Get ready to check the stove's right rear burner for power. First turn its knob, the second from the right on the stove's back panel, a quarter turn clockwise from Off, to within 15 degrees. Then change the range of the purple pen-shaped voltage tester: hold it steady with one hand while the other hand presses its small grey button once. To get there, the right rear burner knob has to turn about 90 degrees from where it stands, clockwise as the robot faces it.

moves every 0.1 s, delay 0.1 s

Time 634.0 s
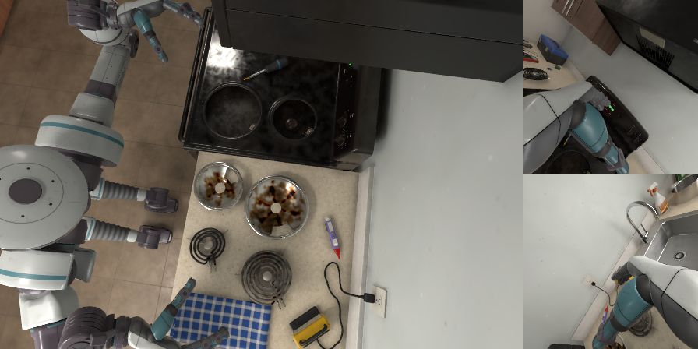C578 R467693209576530557550528418119t521486652i530630654m506630655e379730111 L443687384574531440436505424119t521513652i530370654m506370654e359774444

hold
Li499500500m500502500
Li497500500m500524498
Li494500500m500554482
Li493500499m502566454
Lm503547449
Lm502519464
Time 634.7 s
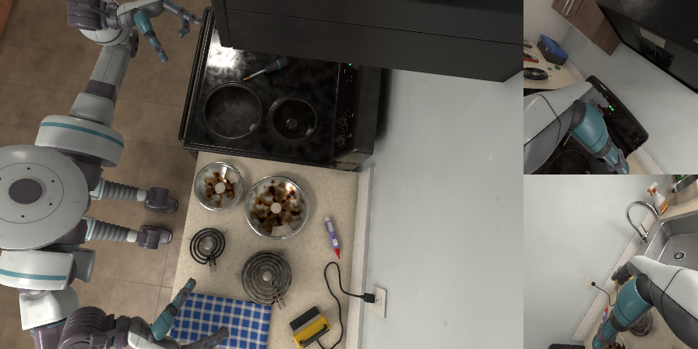C578 R467693209576530557550528418119t521486652i530630654m506630655e379730111 L443687384574531440436505424089t521514652i523373654m507436622e359774444

Lm501505486
Lm500502492
Li499501500m500500494
L508501497500499500500t500497501i499504501
L520503493500497501500t500493501i500507500
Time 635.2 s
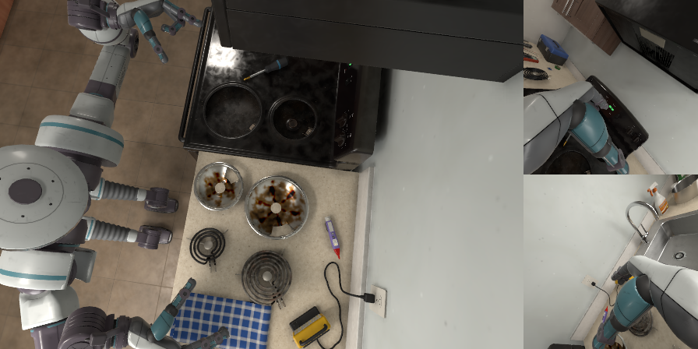C578 R467693209576530557550528418119t521486652i530630654m506630655e378730111 L445687384574531440436505423081t521513652i521379655m508445593e360773444

L533504488500495502500t500490501i500507499
L542505485500493502500t500489500i500508499
L547507483501492502500t500490500i500508499
L548509482501492502500t500490500i500509500
L548511483500492502500t500490500i500510500
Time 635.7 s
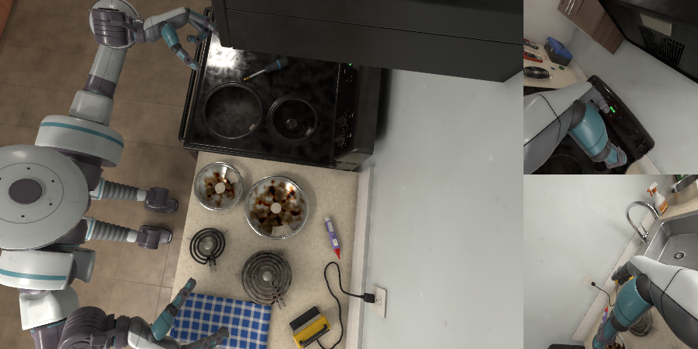C578 R467693209576530557550528418119t521486652i530630654m506630655e379730111 L464690377578535448444503417060t522498653i521390654m508445593e364760447

L548512483500492502500t500489500i500510500
L548514483500492502500t500489500i500511500
L547516484501492502500t500489500i500505500
L546519484501492502500t500501500i500501500
L545520484500492501500t500492499i501510499m500500499
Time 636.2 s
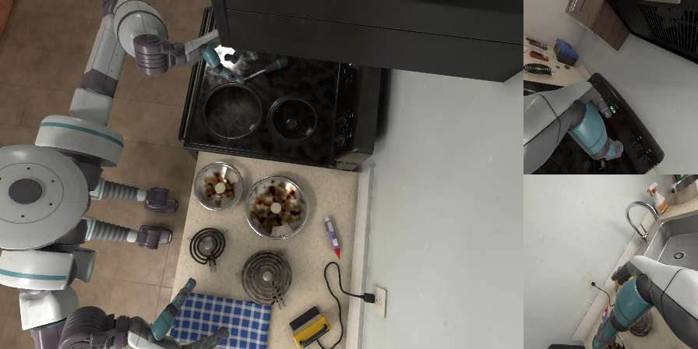C578 R467693209577530557550528418119t521486652i530630654m506630655e379730111 L493699368583539461457502410037t522482653i521404655m508445593e380732448

L545522484500492501500t499500500i500502500m500500501
L544524485500493502500t500496500m500500501e537463486
L544525485500493502500t500492500i500505500m500500499e539467484
L543526485501493502500t500498500i499499500m500501500e541469481
L542527485501493502500i500498500m500500501
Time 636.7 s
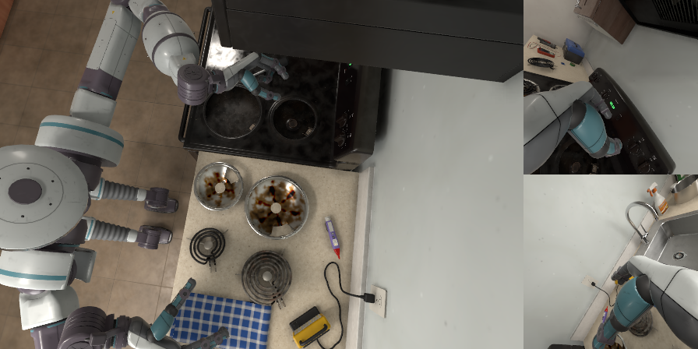C578 R467693209577530557550528418119t521486652i530630654m506630655e379730111 L517712360586542472469501405027t521476653i522410654m508446592e399713441

L541529486500493502500m500500501
L541530486500493502500
L540530486500493502500
L538530487500494502500
L534527488501494502500
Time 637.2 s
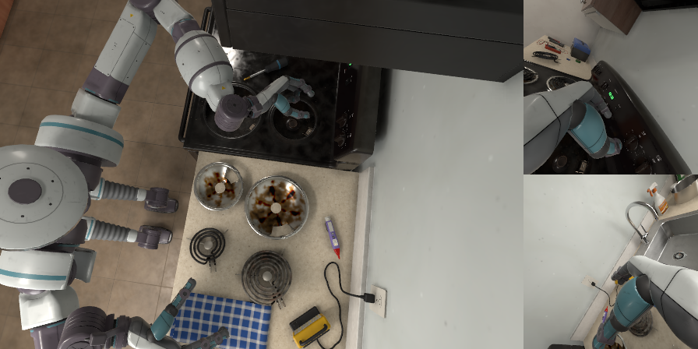C578 R467694209576530557550528418119t521486652i530630654m506630655e379730111 L539728353587545482480500402032t521478653i522406655m508446593e421702427

L528522491501495501500e530498478
L522517492500496501500e524501482
L514511496e514498488
L505504498e505498495
hold
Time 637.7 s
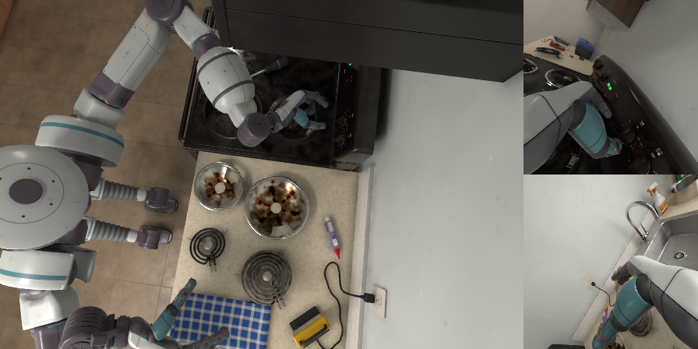C578 R467694209576530557550528418119t521486652i530630654m506630655e379730111 L549736350587547488486500401032t521479653i522406655m508446593e431701418

hold
hold
Rt509505502i500504498m500501500
Rt546532501i502518492m500511498
Rt571569484i504529484m500528494
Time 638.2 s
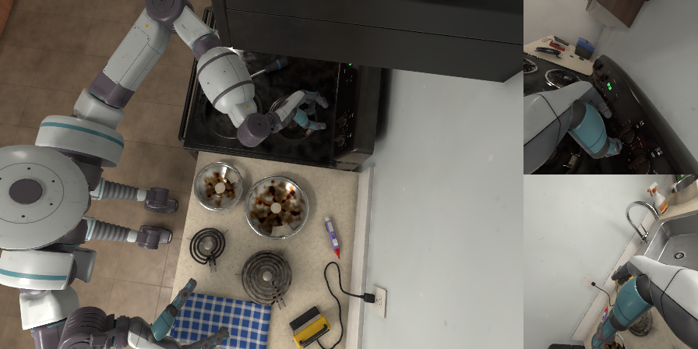C578 R467694209576530557550528418119t538495655i530636651m506633654e379730111 L549736350587547487486500401032t521479653i522406655m508446593e431701418

Rt561599459i506535476m500542485
Rt512605443i506531473m501543475
Rt478575455i504520481m501524484
Rt477535480i501506494m500512490
Rt488509496i498497503m500503498
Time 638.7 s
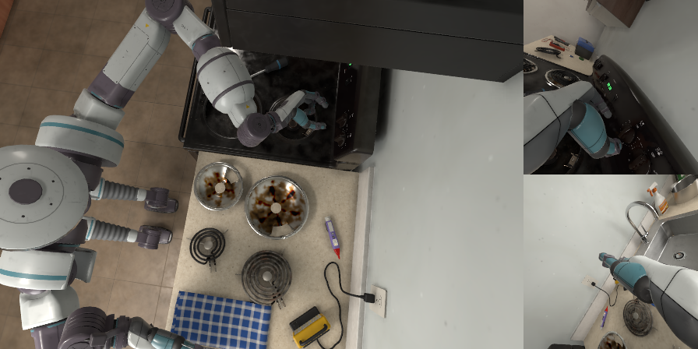C578 R467693209576530557550528418038t583620596i537674624m506684631e379730111 L548736350587547487486500401032t521479653i522406655m508446593e431701418

Rt497490508i491469523m499471518
Rt490473515i488429533m499412522
Rt476458512i493405522m501380480
Rt456452499i498426505m503408444
Rt451449495i500464497m502460449
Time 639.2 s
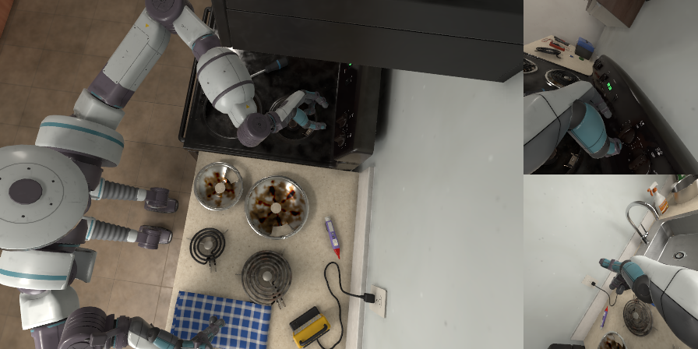C578 R467693209576530557550528418000t579606606i525579658m507562619e379730111 L548736350587547487486500401032t521479653i522406655m508446593e431701418

Rt455451495
Rt458451489i499494499m501498492
Rt462454489i499495499 Lt500499500
Rt462453489i498495499 L504501500t500496500i500503500
Rt462451487m500500499 L509504500t500495500i500504500
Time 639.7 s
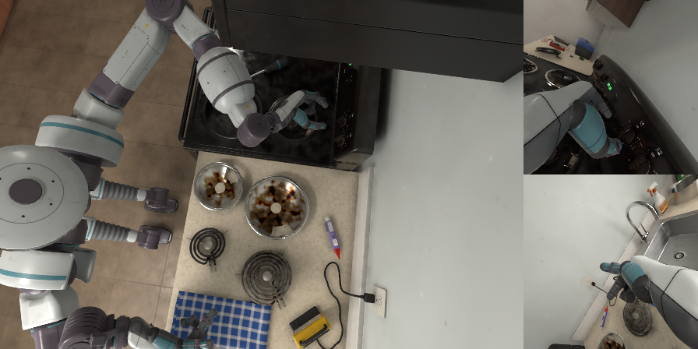C578 R467693209576530557550528418000t574604612i523575657m509554594e379730111 L549736350587547487486500401031t521477653i522406655m508446593e432701418

Rt463453489i497494498 L515508500t500495500i500504500
Rt464452488 L520510500t500496500i500504500
Rt463451487i496495498 L520509499t500497500i500504500
Rt461450489i496497498 L517506498t500497500i500504500
Rt459449495i495498498 L513503499t500499500i500501500
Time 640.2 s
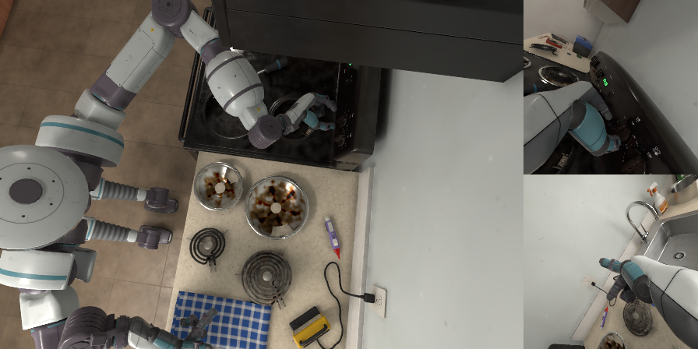C578 R467694209576530557550528418000t581607604i524571657m509554593e379730111 L558740349587547487486500401021t521471653i522412655m508446593e437701414

Rt458448496i495498498 L509502499t501493499i501507499m500500498
Rt458448496i495499498 L505501499t500498500i500502500m500499500
Rt456445494i496499499 Lt500496499i500504499m500500499
Rt456445494 L501500500t500491498i501509498m500500497
Rt457446495i496500499 Lt499500500i500501500m500500501
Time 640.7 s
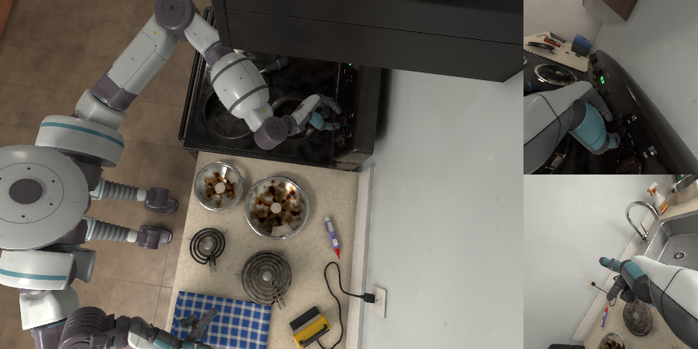C578 R467693209576530557550528418000t581607604i524571657m509554593e379730111 L561741349587547487486500401012t522465652i523419653m509446591e438701412

Rt457446495i497500499 Lt500497500i500503500m500500499
Rt457446494 Lt499503502i499496502m500500503
Rt455444493 Lt500499501i500501501
Rt454444493i498501499 Lt500498501i500502501m500500502
Rt456445494i498501499 Lt500495500i501505500
Rt456446494 Lt500495500i501505500
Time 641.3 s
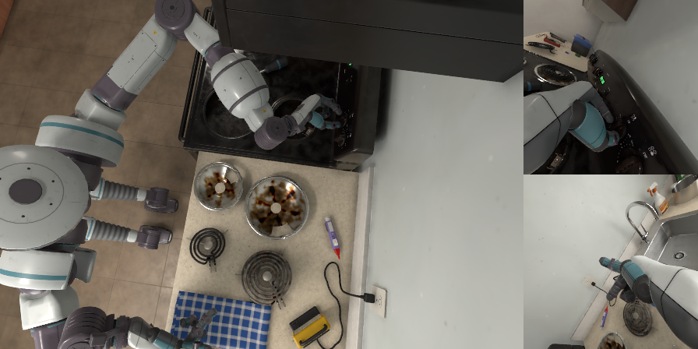C578 R467693209576530557550528418000t581607604i524571657m509554593e379730111 L561741349587547487486500401008t522462653i523421655m509446593e438701412

Rt455445493 Lt500495500i501506500
Rt453444492 Lt500496500i500505500
Rt453443492i499501499 Lt500496500i501505500
Rt454445493 Lt500501500i501506500
Rt453443492 Lt500501500i501505500
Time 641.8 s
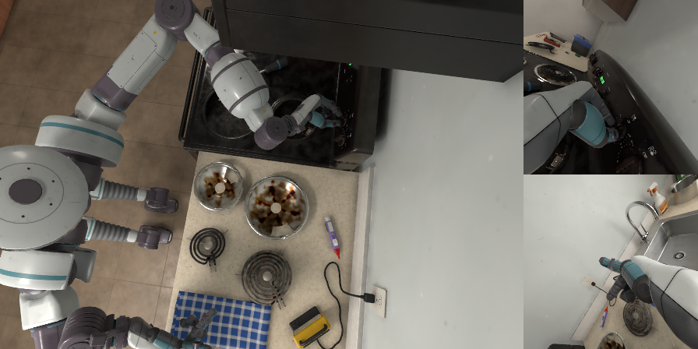C578 R467693209576530557550528418000t581607604i524571657m509554593e379730111 L561741349587547487486500401000t522458654i525429655m509446593e438701412

Rt454445493 Li500504500
Rt453443492 L500500500t501491498i501507498m500500498
Rt452443492 Lt501484496i502512495m500501496
Rt454444492 Lt502480494i503517493
Rt453445493i500501499 Lm500500496
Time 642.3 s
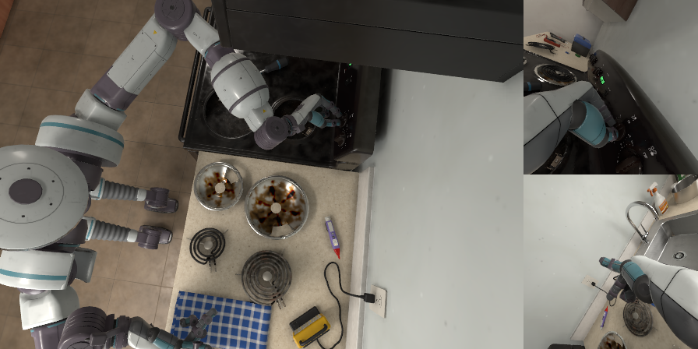C578 R467694209576530557550528418000t581607604i524571657m509554593e379730111 L561741349587547487486500401000t522456653i525432655m509447590e438701412

Rt454445493 Li503518493m500500496
Rt453445493 Lm500500496
Rt453444492 Lt501482494m500500496
Rt453445493
Rt453445493 L500500500502500500500m500500496
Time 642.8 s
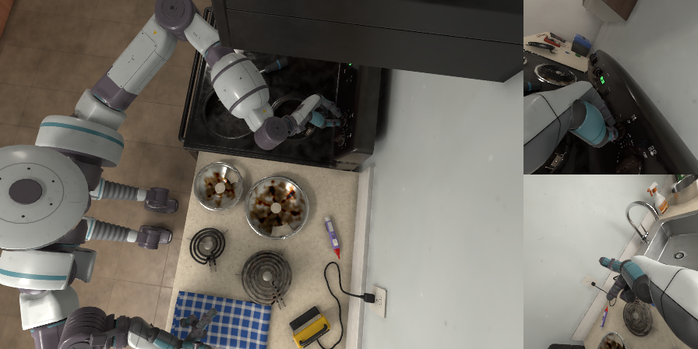C578 R467693209576530557550528418000t581607604i524571657m509554593e379730111 L561741349587547487486500401000t522456653i525432655m509446584e438701412

Rt453445493 L500500500507502499500
Rt451443491 L500499500513503498500m500499497
Rt451443492 L500500500517504497500
Rt452445493 L500500499518505497500
Rt455446491 L499500499519505497500t503482494m500499498
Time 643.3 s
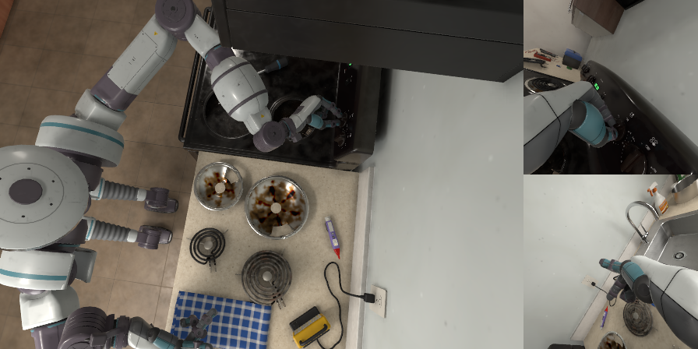C578 R467694209576530557550528418000t577605609i524572657m509554593e379730111 L561741349588547493482520404000t521456653i526432655m509445580e439700411

Rt460447485 L499500500519505497500
Rt460448488i499500499 L500500499519505497500
Rt454444490i499500499 L499500499518505497500
Rt455446493i499500499 L499500499518505497500
Rt453444492 L499500499519505497500
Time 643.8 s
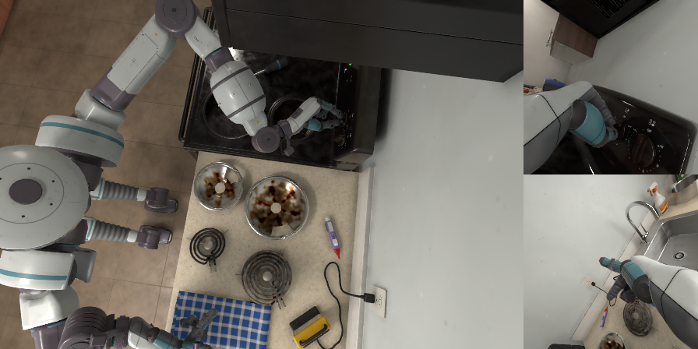C578 R467694209576530557550528418000t581607604i524572657m509554593e379730111 L561741349590543502475556421000t521456653i526432655m509444578e439697410

Rt454445493 L499500499519505497500
Rt454445493 L499500500518505497500
Rt454444492i499501499 L499501500518505497500
Rt452443492 L499501499519505497500
Rt452443491i500501499 L499501499519505498500
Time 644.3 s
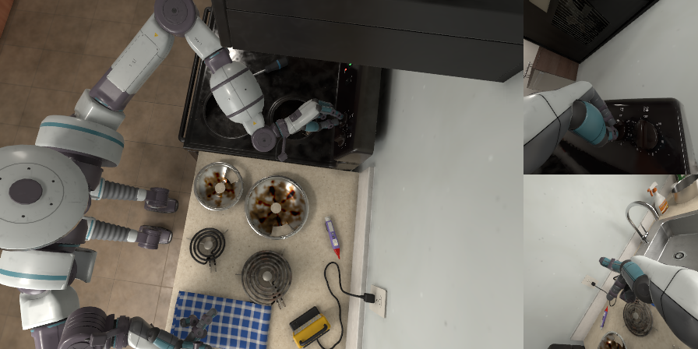C578 R467693209576530557550528418000t581607604i524572657m509554593e379730111 L561741349593536508473581448000t522456653i526432655m509444578e438695409

Rt453445493 L499500500519505498500
Rt452443492 L499501500518505497500
Rt453445493 L499501500518505497500
Rt452443492 L499501500519505498500e496491499
Rt451443491 L499501500519505498500
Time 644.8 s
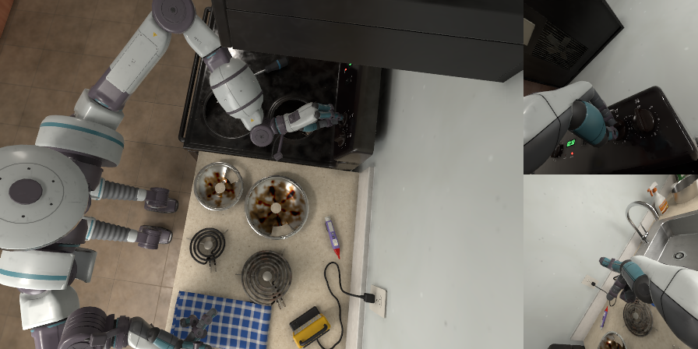C578 R467694209576530557550528418000t581607604i524572657m509554593e379730111 L561741349595528511474595482000t522456653i526432655m509444578e437692409

Rt451443492 L499501500517505498500
Rt453445493 L499501500514504498500t502487496i501512496
Rt455446490 L499500501508503499500t501496499i500503499e498495499
Rt460449487i499500499 Lt500501500i501500500
Rt461448485 L500500500i501500500
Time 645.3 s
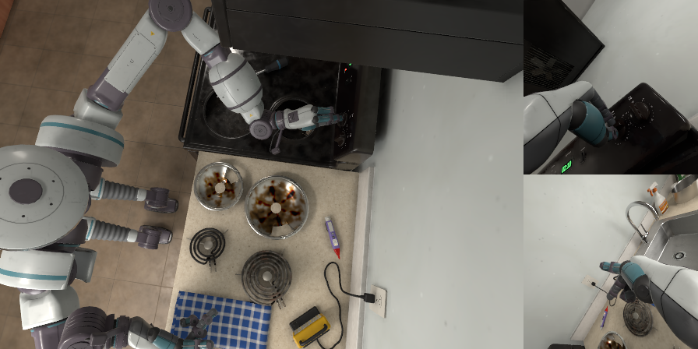C578 R467693209576530557550528418000t576605609i524572657m509554593e379730111 L561741348597523511476597504000t522457654i525430655m509444578e436689409

Rt460448488 Lt500501500i500500499
Rt455445491i498500499 Li500500499
Rt456446493 Lt500503500i499497500
Rt453444492i499501499 Lt500506500i499491500m500501505
Rt455445493 Lt500508500i498489500m500502509
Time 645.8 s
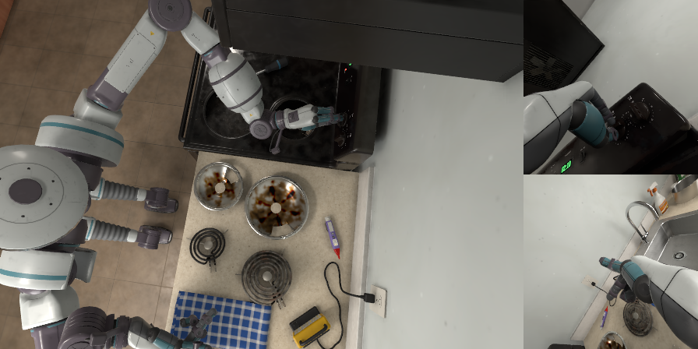C578 R467694209576530557550528418000t581607604i524571657m509554593e379730111 L561741348597524511476597504004t521460654i525426655m509445579e436689409

Rt453444492 Lt500505500i498493500m500502509
Rt454445493 Lm500500507
Rt452443492 Lm500499506
Rt454445492 Lm500500503
Rt452443492 Lm500499503
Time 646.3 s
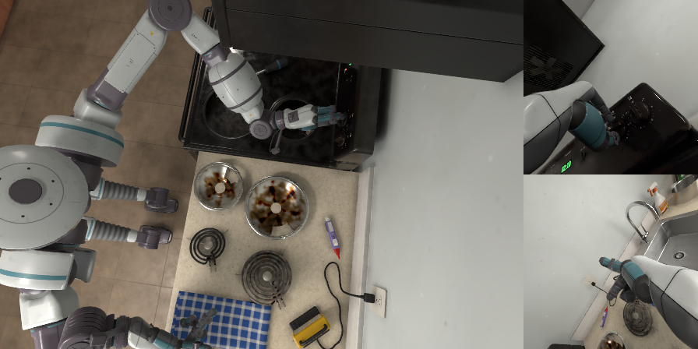C578 R467693209576530557550528418000t581607604i524571657m509554593e379730111 L561741348597524511476597504012t521465654i523419655m509446592e436689409

Rt452443491
Rt453445493i500501499
Rt452443492
R502502501t453445493 L497499500t500501500i500499500
R511509505499499501500t452443492 L485496498498501502500t500504500i499496500
R522517510497498503500t451443491 L474494493495502505500t500508500i499492500
R532524514496498504500t451443492 L471497484492503510500t500510500i499490500e481491512
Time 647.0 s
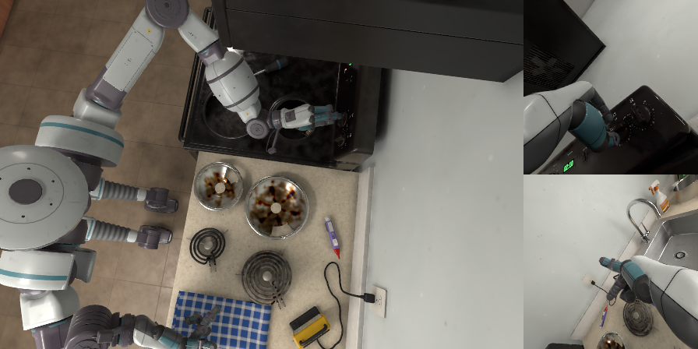C578 R470696210575532558551527418000t581607604i524571657m509554593e380731111 L557740348596526509474597502016t521468654i523417655m509445593e434689411

R539530517496497504500t453445493 L474501476490504513500t500508500i499492500e485488506
R542533517496497504500t456446491 L481505471489504515500
R542534517496497504500t458446485i499500499 L487508470489505515500
R541533518495497504500t459447487i499500499 L492509470489505515500
R541532519495497504500t456446492 L494510470489505515500e502490492
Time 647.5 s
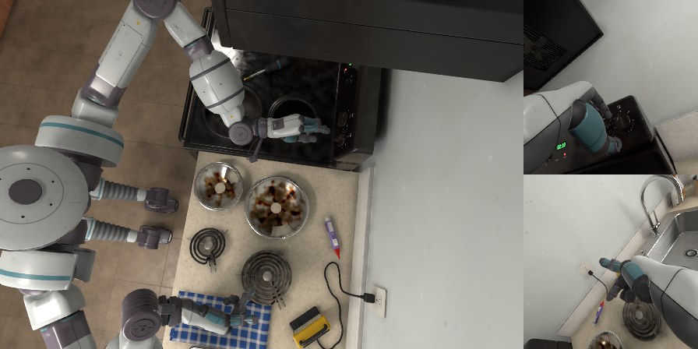C578 R493715220568544559554525420000t581607604i524571657m509554593e400739120 L545743331586551493448584486030t521477654i522407655m509445593e427684413

R541532519495497504500t455446493e529510517 L496511469488505515500e505489489
R541532517496497504500t453444492e526509517 L498511468489505515500
R541532517496498504500t453444492 L501511468489505515500
R541532518495498504500t454445493 L503512468489505515500
R542532519495497504500t454445492 L505513467488505515500e512501489
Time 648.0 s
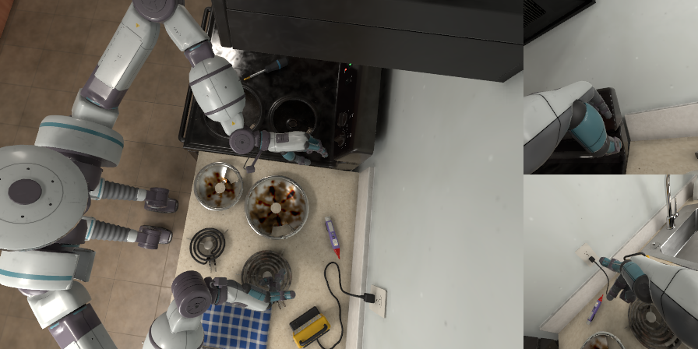C578 R515733230560554559557523421000t581607604i524571657m509554593e415745130 L544750313567569473426563475030t521477654i522407655m509445593e432680407

R542532518496497504500t454445493 L507513466488505515500e515510492
R541533518496497504500t452443492 L510513465489505515500e517509489
R540531518496497504500t452443492i500501500 L513514465489505515500e519512488
R537529516496498503500t453445493 L516514465489505514500e520512486
R533526514496498503500t453445493 L518514465488505514500e522511481
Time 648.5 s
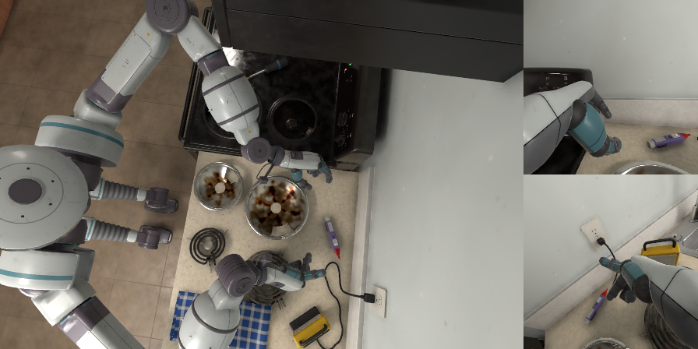C578 R536751239551564557560522423000t581607604i524571657m509554593e428749142 L549758293543577453410534472030t521477654i522407655m509445593e442685399

R527520511497498502500t453445493 L519514463488505514500e523515481
R519514508498499501500t452443492 L519514464489505514500e524521482
R510508504t453445493 L519514467490504513500e523525484
R503502501t453445493 L517512471491504511500e521525485
Rt453445493 L513510477492503509500e517524489
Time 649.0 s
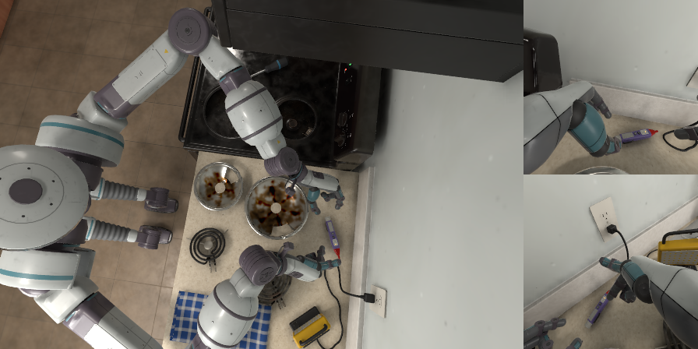C578 R545758243548567556561521423000t581607604i524571657m509554593e434751148 L558765273519573435403505476030t521477654i522407655m509445593e454694389

Rt451443492 L509507483494502506500e512518492
Rt451443491 L505504492497501503500e507512496
Rt455445490
Rt460448486i499500499 L501500501
Rt461449485
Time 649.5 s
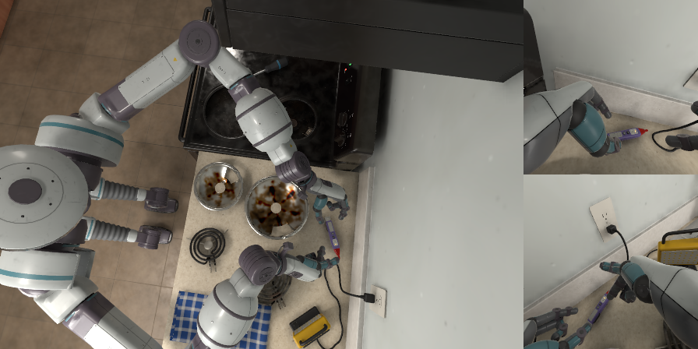C578 R544757243549567556561520423000t575604611i524573657m509554593e433751148 L560767269513571431402497478030t521477654i522407655m509445593e457699387

Rt460447485 L500500500
Rt460447484
R504503503t462449486i498499499 L500503498
R510509506t463450486i498499499 L501508495
R516516510t461448488 L502515493
R521520513t458447493i497500499 L502521493
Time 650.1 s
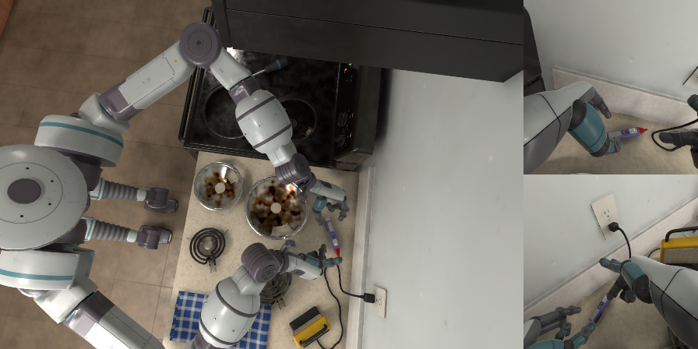C578 R548761245549567556561521423000t581607604i524571657m509554593e436752151 L560770267514571431402498478030t521477654i522407655m509445593e459701386

R522520514t456445493 L502521494
R519517513t456446493i498500499 L501517497
R514513510t456446494i498501499 L500512500
R510510507t456446494 L499509501
R506506504t454444492 L499506500
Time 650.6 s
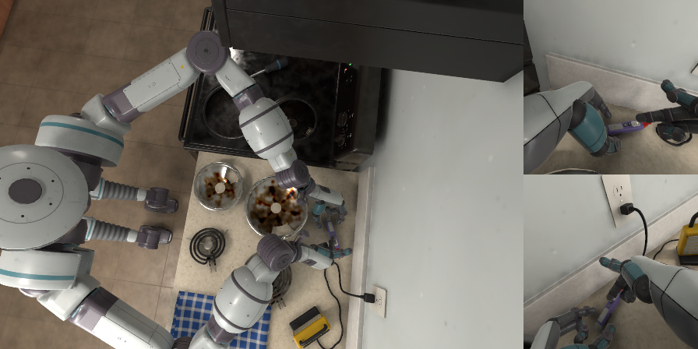C578 R557770251548567556561521423000t581607604i524571656m509554593e441756159 L561779265514571431402498478030t521477654i522407655m509445593e461707384

Rt453443492
R500500500t455445493i499501499
Rt455445493 Lt500497500i500503500
Rt455445493 Lt500494500i501507500
Rt452443492 Lt500493500i501508500
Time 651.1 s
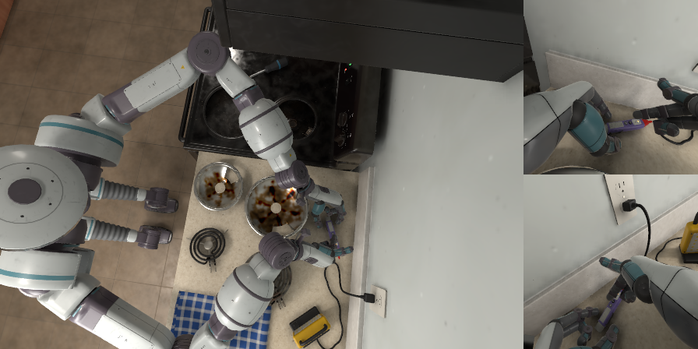C578 R558770252549567556561520423000t581607604i524571656m509554593e441756160 L560779265514571431402498478026t521474654i522410655m509445593e461708384

Rt452443492 Lt500494500i501508500
Rt454445493 Lt500495500i501507500
Rt454445493 Lt500495500i501507500
Rt453444492i499502500 Lt500495500i501507500
Rt452443492 Lt500495500i501507500
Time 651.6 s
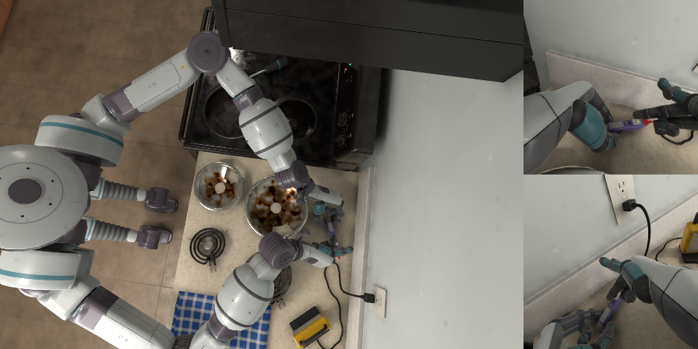C578 R558770252549567556561520423000t581607604i524571657m509554593e441756160 L560779265514571431402498478012t521466654i524422656m509445593e461708384

Rt452443491i500502500 Lt500499499i500503499
Rt453445493 Lt500494498i500506498m500501499
Rt451443492 Lt500490497i501510496m500501496
Rt453445493 Lt501487497i502512496
Rt455446491 Lm500500496
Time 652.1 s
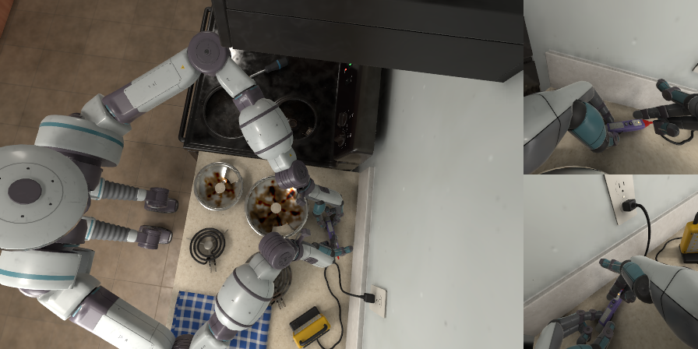C578 R558770252549567556561520423000t576604610i524572657m509554593e441756159 L560779265514571431402498478009t521465653i524424655m509446590e461708384

Rt458446485i499500499 Lm500500496
Rt462449485 Lm500500496
Rt460447484 Lm500500496
Rt459446486i498499499
Rt457446492i498500499 Lt502487497m500500496
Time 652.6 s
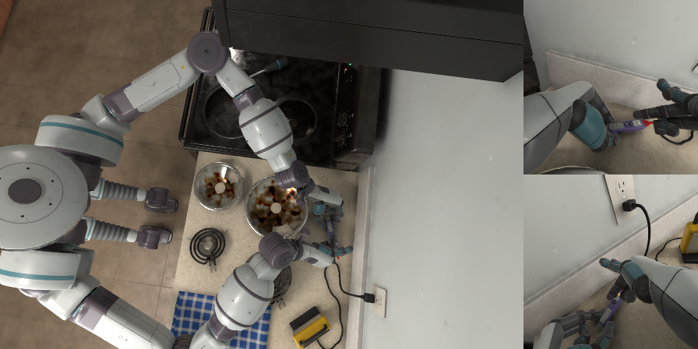C578 R558770252549567556561520423000t581607604i524571657m509554593e441756159 L560779265514571431402498478009t521465653i524425654m509446584e461708384

R499502504t456446493
R497506510t455445493 Lm500500496
R497509511t455445493i498501499
R499510508t453444492i499501499 Lm500499498
R500510503t453444492
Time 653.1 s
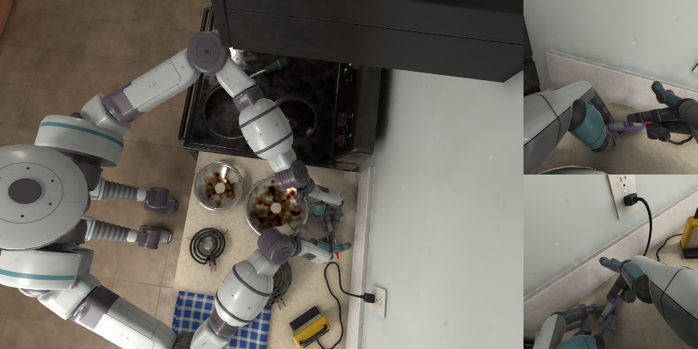C578 R557773255549567556560520423000t581607604i524571657m509554593e442758161 L560779265514571431402498478009t521465653i524425655m509445579e461708384

R500510501t455445494
R500507500t454445493
R500504500t454445493
R500498500t452443492
R499492500t452445493i500499499
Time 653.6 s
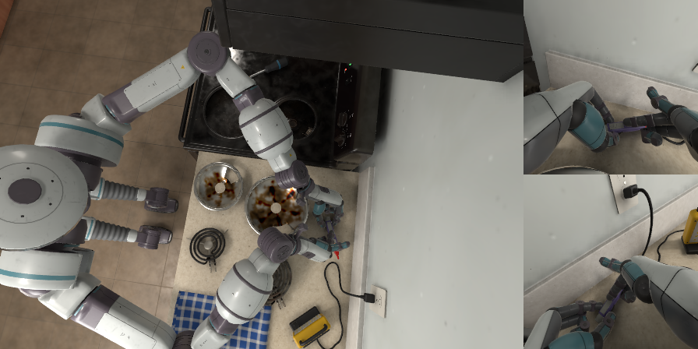C578 R557776256549567556561520423000t581607604i524571656m509554593e441759161 L560779265514571431402498478010t521465653i524425655m509445579e461708384

R499484500t453447495i500498499
R498478498t453448496i500498499
R491474493t454449494i500498499
R481472485t458451489i500497499
R475475481t458451488
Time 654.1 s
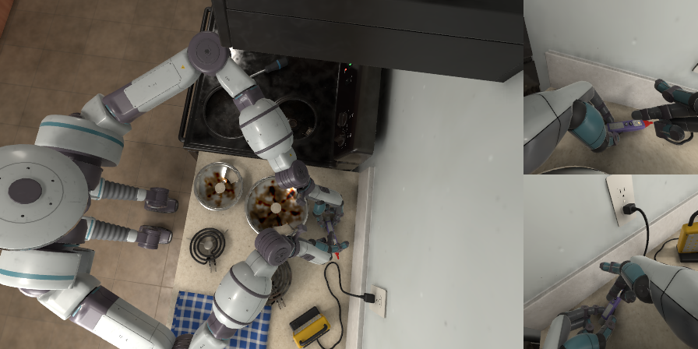C578 R553764253549567556560520423000t574604612i524570656m509554593e440754158 L561779265514571431402497478010t521465653i524425655m509445579e461708384

R475479480t458452488i500496499
R479484484t460454489i500497499
R484488487t459451487i499497499
R490493492t460451487
Rt463453488i498497498
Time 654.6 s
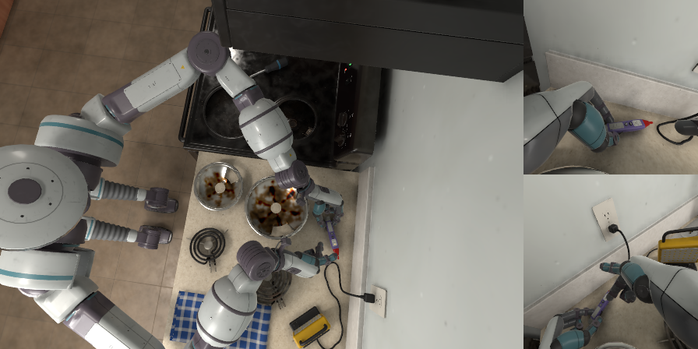C578 R542756245549567556560520423000t574603612i524570656m509554593e434751149 L560779265514571431402498478010t521465653i524425654m509445579e461708384

Rt463453487
Rt461452491i497497498
Rt458449495i496498498
R500500500t457448496
R501501501t457448496i496499499
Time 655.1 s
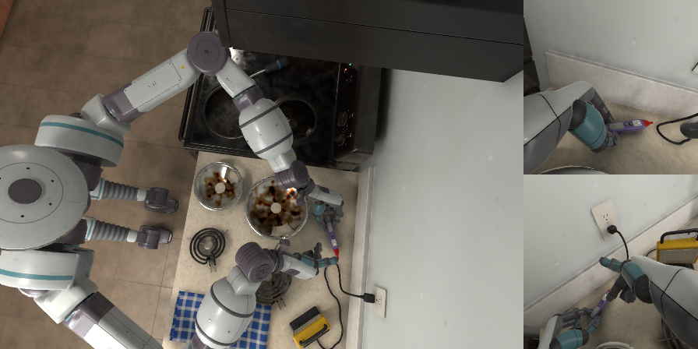C578 R542756245549567556561520423000t581607604i524568656m509554593e434751149 L560779265514571431402498478010t521465653i524425654m509445579e461708384

R507506504t455445494i497499499
R513511509t455445493i497500499
R519516513t457446494
R523519515t457446494i497501499
R524521516t456445493
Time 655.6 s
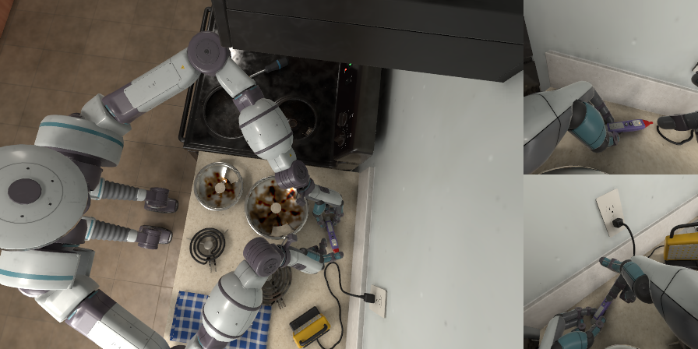C578 R550763250548567556561521423000t581607604i524568656m509554593e438753155 L560779265514571431402498478010t521465653i524425654m509445579e461708384

R522520515t454444492i498501499
R517520511t454444492i498501499
R511519507t455445493
R505516502t453444492
R501511501t455445493i499501499
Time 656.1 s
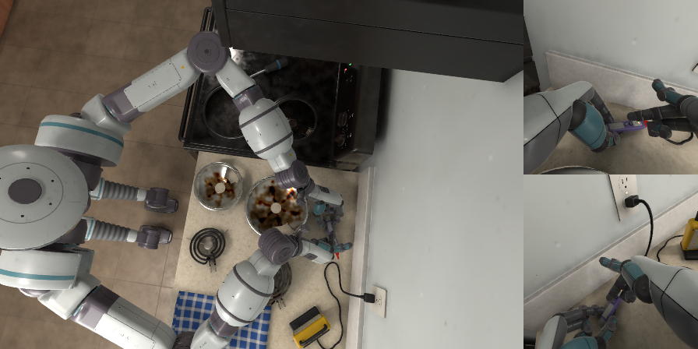C578 R558773255548567556561521423000t581607604i524568656m509554593e442758161 L560779265514571431402498478010t521465653i524425654m509445579e461707384

Rt453444492
Rt453443492i499501500
Rt454445492
Rt454445493i499502500
R500501500t454445493
R500504500t454445493
R500507499t452443492
